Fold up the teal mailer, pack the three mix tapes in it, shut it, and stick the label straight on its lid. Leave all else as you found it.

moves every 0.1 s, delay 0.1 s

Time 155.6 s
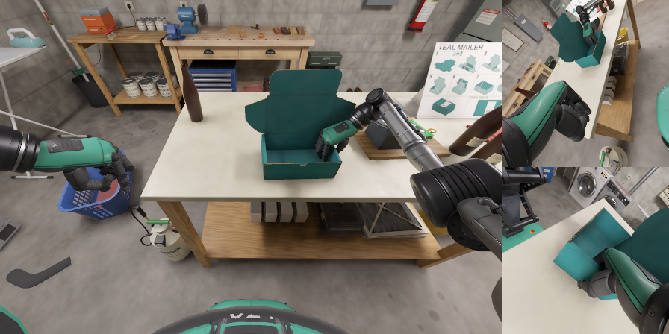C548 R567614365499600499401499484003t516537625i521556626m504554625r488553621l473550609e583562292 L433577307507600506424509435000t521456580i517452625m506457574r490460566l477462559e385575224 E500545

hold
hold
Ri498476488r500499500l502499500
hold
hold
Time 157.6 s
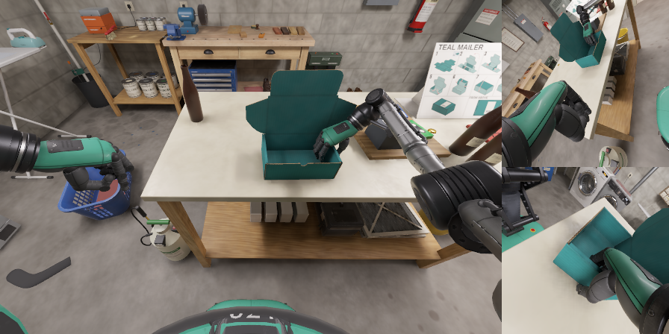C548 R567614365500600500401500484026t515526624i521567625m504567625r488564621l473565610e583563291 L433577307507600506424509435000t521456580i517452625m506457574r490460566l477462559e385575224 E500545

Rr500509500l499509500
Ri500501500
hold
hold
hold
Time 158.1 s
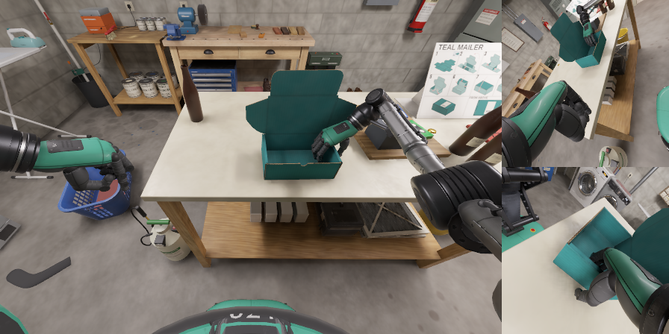C548 R567614365500600500401500484040t515519624i521574625m504574625r488575622l472576610e583563291 L433577307507600506424509435000t521456580i517452625m506457574r490460566l477462559e385575224 E500545

hold
R501495499
R501484498
R500469497
R500455495
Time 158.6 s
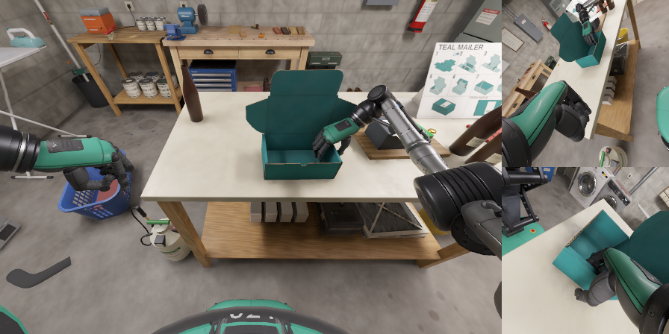C548 R568610365500600500401500484040t515519624i521574625m504574625r488575622l472576610e584563290 L433577307507600506424509435000t521456580i517452625m506457574r490460566l477462559e385575224 E500545

R502453492500503500500
R505461487500507500500
R509473481500512501500
R512481477499517501500
R514486475499519501500
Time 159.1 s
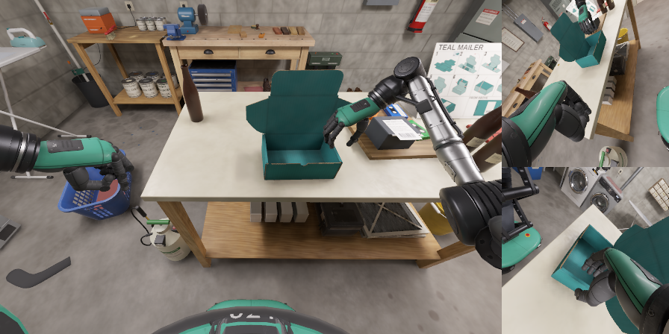C548 R570591358500600501400500497040t515519624i521574625m504574625r488575622l472576610e593564285 L433577307508600506424509435000t521456580i517452625m506457574r490460566l477462559e385575224 E500545

R513487475500519501500
R513489475500520501500
R513491475500520501500
R514493475500519501500
R515493475500519501500
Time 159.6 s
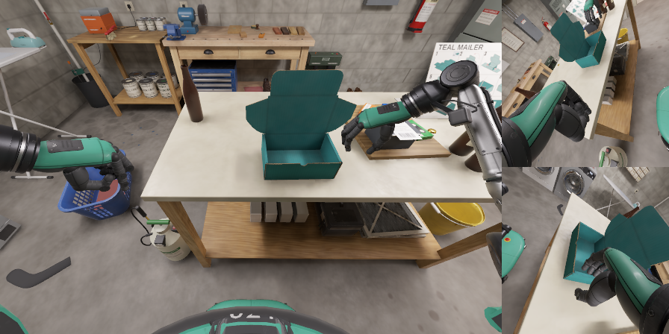C548 R577585345499600501405499531040t515519624i521574625m504574625r488575622l472576610e605572267 L433577307508600506424510435000t521456580i517452625m506457574r490460566l477462559e385575224 E500545

R515494475500519501500
R514494475500519501500
R514494475500519501500
R514494476500520501500
R514494476500520500500
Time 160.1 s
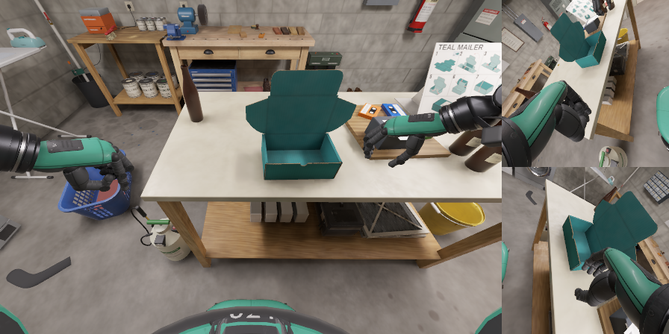C548 R584582333498600503421496562040t515519624i521574625m504574625r488575622l472576610e613575248 L433577307508600506424510435000t521456580i517452625m506457574r490460566l477462559e385575224 E500545

R514494476499519500500
R514494475499519501500
R514494475500519501500
R514494476500519500500
R513495477499518500500
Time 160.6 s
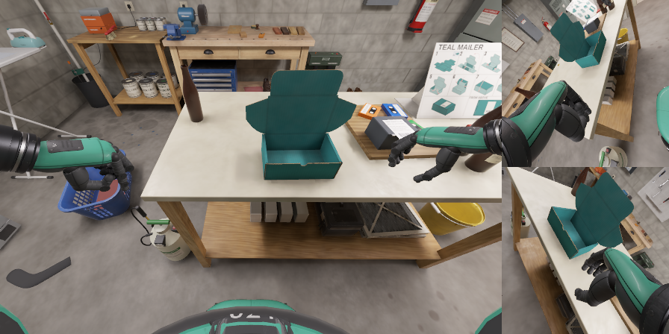C548 R591579320497600505448494585040t515519624i521574625m504574625r488575622l472576610e612579232 L433577307508600506424510435000t521456580i517452625m506457574r490460566l477462559e385575224 E500545

R510496482499514500500
R506498490500508500500
R502499496
hold
R500500500499500500500
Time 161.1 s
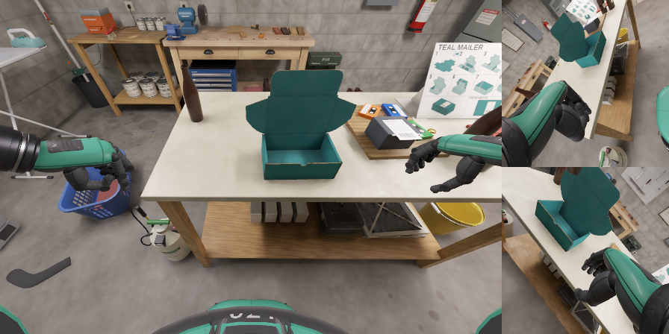C548 R595578314498600505463494593040t515519624i521574625m504574625r488575622l472576610e608583225 L433577307507600506424509435000t521456580i517452625m506457574r490460566l477462559e385575224 E500545

hold
hold
R500497500 L500497499
R500489500e501490500 L500490499e502495502
R500481500e501481499 L500481500e504488503
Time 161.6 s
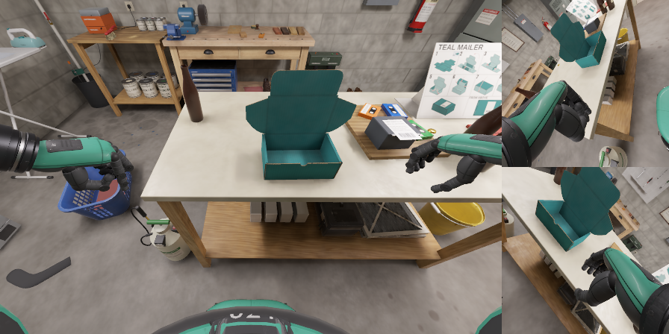C548 R595577314498600505463495593040t515519624i521574625m504574625r488575622l472576610e609583225 L433577306507600506424509435000t521456580i517452625m506457574r490460566l477462559e385575224 E500545

R500475500e501474498 L500475500e504480503
R500477500e500475498 L500477500e503479501
R500482500e499478497 L500481500e503481499
R500490500e499487497 L500489501e502488499
R500498500 L500498500e501497499
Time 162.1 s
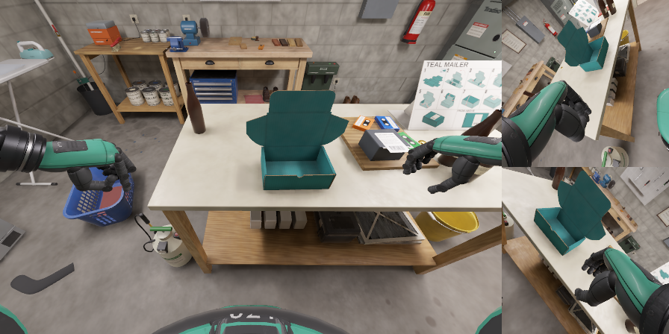C547 R595578317498600505463495593040t515519624i521574625m504574625r488575622l472576610e609584228 L433578309508600506424510436000t521456580i517452625m506457574r490460566l477462559e386579228 E500545

Le500502500
hold
hold
hold
B500498502
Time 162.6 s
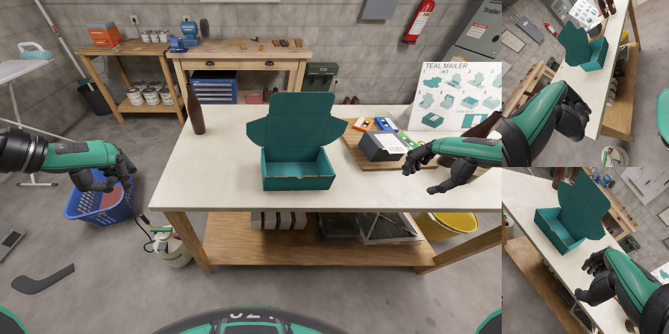C547 R595578316498600504463495593040t515519624i521574625m504574625r488575622l472576610e609583227 L433578309508600506424509436000t521456580i517452625m506457574r490460566l477462559e387578228 E500545

B499494506
B498488513
R502500500 B498481519
B498475526
B497469532
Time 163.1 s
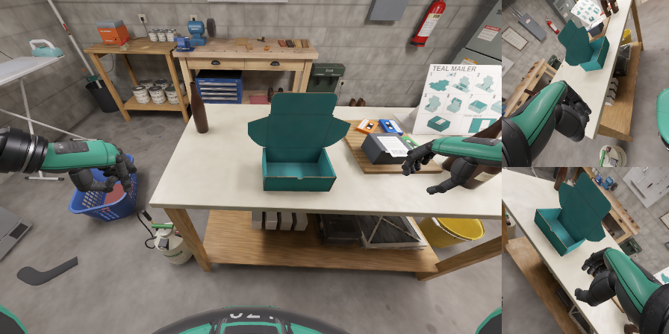C547 R595578317498600505463495593040t515519624i521574625m504574625r488575622l472576610e609583227 L433578309508600506424510436000t521456580i517452625m506457574r490460566l477462559e386578229 E500545

L502499501 B496464538
B496459543
B496456547
B496452551
B495449553
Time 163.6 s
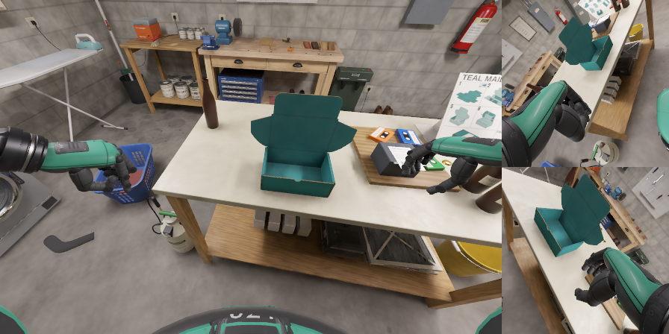C546 R595578317498600505463495593040t515519624i521574625m504574625r488575622l472576610e607583226 L433578309508600506424510436000t521456580i517452625m506457574r490460566l477462559e385578231 E500545

B495446556
B495445557
B496445558
B496445557
B496446557
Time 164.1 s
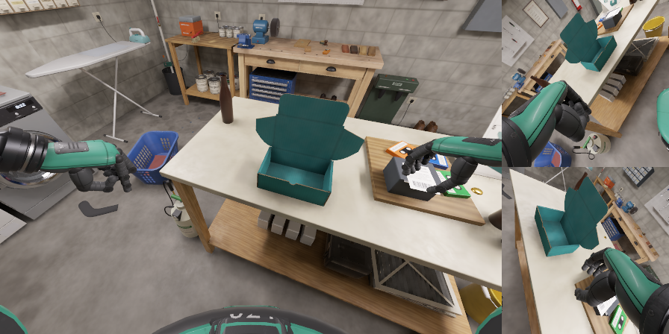C546 R595578317498600505463495593040t515519624i521574625m504574625r488575622l472576610e606583226 L433578310507600506424510436000t521456580i517452625m506457574r490460566l477462559e384578231 E500545

B495448555
B496451552
B496454548
B496458544
B496463539
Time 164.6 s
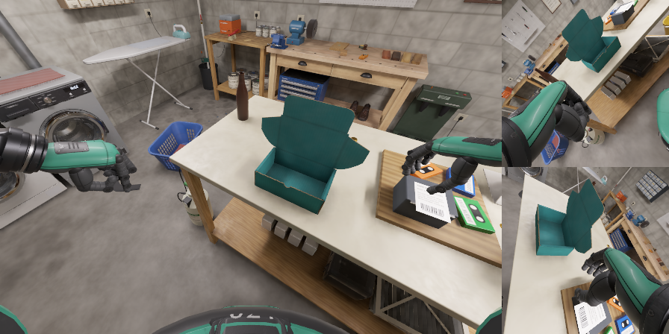C546 R595578317498600505463495593040t515519624i521574625m504574625r488575622l472576610e607583226 L433578309507600506424510436000t521456580i517452625m506457574r490460566l477462559e384578230 E500545

B497468534
B497473528
B497479521
B498486515
B499492508
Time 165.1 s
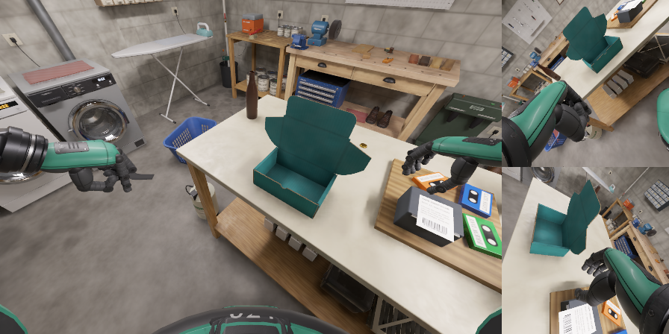C547 R595578317497600504463495593040t515519624i521574625m504574625r488575622l472576610e608583227 L432578309507600506424509436000t521456580i517452625m506457574r490460566l477462559e385578229 E500545

hold
hold
hold
hold
hold
